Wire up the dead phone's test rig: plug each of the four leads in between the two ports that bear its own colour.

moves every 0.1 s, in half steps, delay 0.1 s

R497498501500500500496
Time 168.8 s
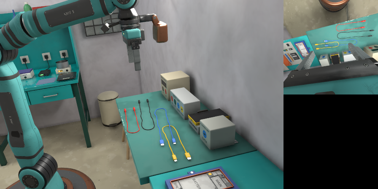C522 R485553451500600500478500598110

R498506512501494498500
R497520531501486496491
R495540558503474493500
R496560584504462491492
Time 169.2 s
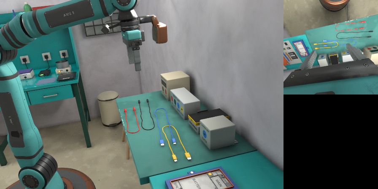C522 R485556455501600501472500596098

R495574605504454489500
R494582613505450487491
R494584618507448486500
R492584619509448486492
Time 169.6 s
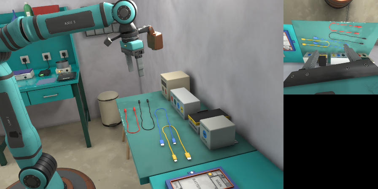C522 R484568472507600504448500585081

R493584621511448487500
R493586621511446489492
R493586621512446490500
R491584621512446490492
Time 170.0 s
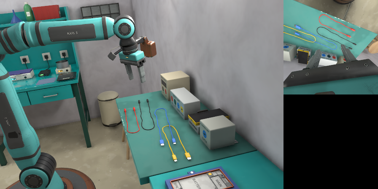C522 R484581489511599511428500569065

R490584622514446490500
R490584622516446491492
R490586622515446493500
R490586622515448495493
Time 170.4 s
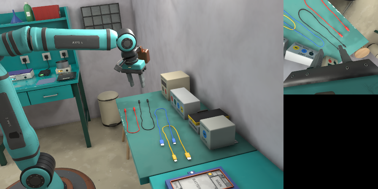C522 R482596511510597522409500541049

R489586620517446496500
R490586618518446496500
R489580603520446497500
R490568584522452498500
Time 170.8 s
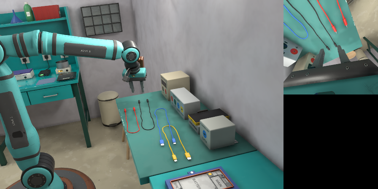C522 R481609527505595531401500516042

R492552557520462499500
R494532532515474499497
R496516516511484500500
R498508506
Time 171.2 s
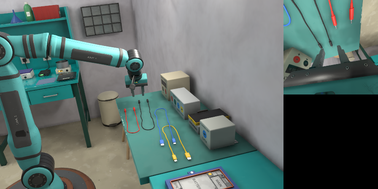C522 R480617537498591541400500495039

hold
R497500501502498501500
hold
hold
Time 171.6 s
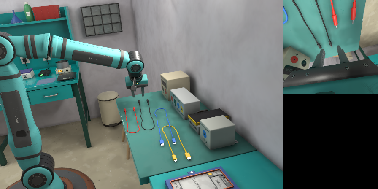C522 R480618537497590542400500493039

hold
hold
hold
R498496499
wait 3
R498516506500498500491
R499534515500498500483
R499552521
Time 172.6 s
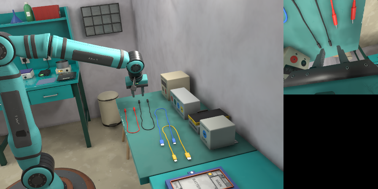C522 R480619537497590543400500493027

R500556523
R499548519
R497534514
hold
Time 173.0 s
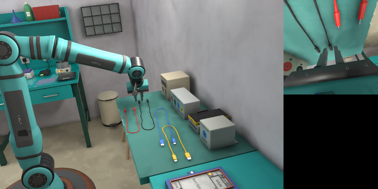C522 R480627541496590542400500492022

R497506503
hold
R498500499501500498478
hold
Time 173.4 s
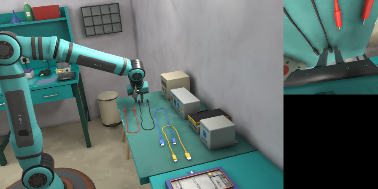C522 R480629542497590542400500492020

hold
hold
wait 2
R500476500500506500500
R503454499500514500500
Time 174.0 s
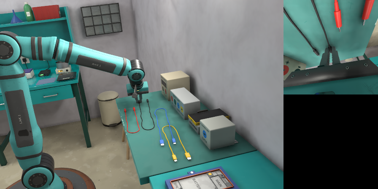C522 R480629542497590543400501492009

R513430488500532500500
R524422475500548500500
R541438458500562500500
R553462443500570500500
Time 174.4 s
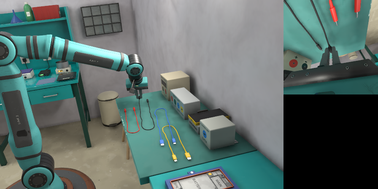C522 R482621540503590542400500506009

R564482432500574500500
R566492426500576500500
R567496425498576499500
R567498425499576497500
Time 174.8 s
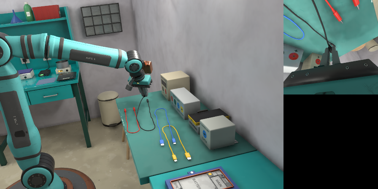C522 R492616529520591537413499549009

R567498425499576497500
R566500422499576497500
R565500424498576499500
R565502428498574499500
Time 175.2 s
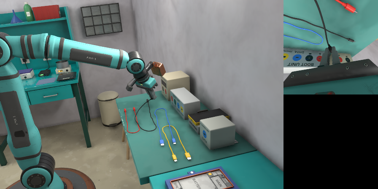C522 R503616517534591526440499580009

R563508445498564499500
R559514462498552499500
R548516482499536497500
R534512494501522498500
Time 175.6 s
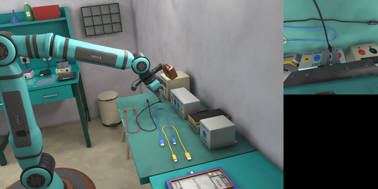C522 R513618509540591512471500596009

R518506498
R509502499500504500500
hold
hold
